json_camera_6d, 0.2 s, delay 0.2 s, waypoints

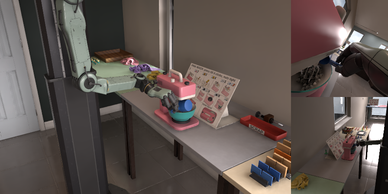R 154 69 1437, 50 86 11, 55 -22 -80, 2, tips 19 45 148, 30 66 149, 7 66 149, -13 51 67. Base. Camera 1549, -3 -92 -39
{"arm": {"position": [0.154, 0.069, 1.437], "rotation": [0.669, -0.458, 0.585, 0.552, -0.221, -0.804], "gripper": 0.002, "thumb": [0.019, 0.045, 0.148], "index": [0.030, 0.066, 0.149], "middle": [0.007, 0.066, 0.149], "ring": [-0.013, 0.051, 0.067]}, "base": [0.000, 0.000, 0.000]}

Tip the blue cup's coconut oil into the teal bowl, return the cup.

{"arm": {"position": [0.168, 0.058, 1.420], "rotation": [0.830, -0.418, 0.370, 0.501, 0.265, -0.824], "gripper": 0.000, "thumb": [0.024, 0.079, 0.132], "index": [0.028, 0.052, 0.143], "middle": [0.007, 0.052, 0.143], "ring": [-0.013, 0.051, 0.067]}, "base": [0.000, 0.000, 0.000]}
